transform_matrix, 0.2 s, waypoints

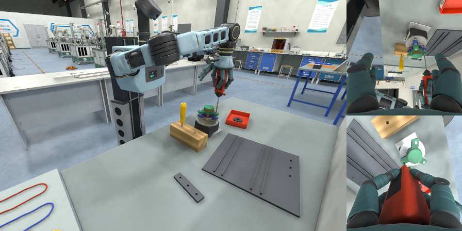R 492 -25 278, 0 2 -100, -66 75 2, 16, tips 19 -15 129, 19 17 130, -19 19 131, -19 -17 130. L 399 173 255, -6 -64 -76, 100 -10 0, 112, tips 19 66 131, 19 -66 131, -19 -66 131, -19 67 131. Base. Camera 610 -782 476, -39 81 -44, 90 44 2
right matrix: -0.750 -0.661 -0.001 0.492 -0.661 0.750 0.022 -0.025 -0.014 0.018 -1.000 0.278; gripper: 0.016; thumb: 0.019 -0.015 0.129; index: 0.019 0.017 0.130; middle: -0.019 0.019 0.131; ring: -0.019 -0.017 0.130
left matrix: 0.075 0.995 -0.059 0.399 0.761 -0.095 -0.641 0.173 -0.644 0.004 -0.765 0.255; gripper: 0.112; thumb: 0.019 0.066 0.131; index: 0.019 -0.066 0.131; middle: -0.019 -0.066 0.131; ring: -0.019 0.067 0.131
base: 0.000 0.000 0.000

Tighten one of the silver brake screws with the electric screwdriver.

right matrix: -0.750 -0.661 -0.004 0.492 -0.661 0.750 0.021 -0.025 -0.011 0.019 -1.000 0.275; gripper: 0.001; thumb: 0.018 0.011 0.114; index: 0.020 -0.025 0.101; middle: -0.018 -0.024 0.101; ring: -0.018 0.024 0.100
left matrix: 0.075 0.995 -0.059 0.400 0.762 -0.095 -0.641 0.173 -0.643 0.003 -0.766 0.255
